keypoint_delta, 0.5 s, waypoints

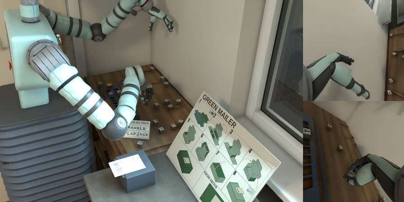R -27 855 1315, 0 100 -1, 56 0 83, 14, tips 13 25 104, 20 52 105, 5 51 105. L 41 598 1529, 11 98 18, -97 7 21, 81, tips 12 10 103, 20 -89 104, 5 -89 105. Base. Camera 933, 0 55 84, 100 0 0

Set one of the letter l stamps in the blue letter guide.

R422487518521501511477500494t502516495i499494497m500492496 L500500500500500500500500501t500500500i500500500m500499500 B500500500
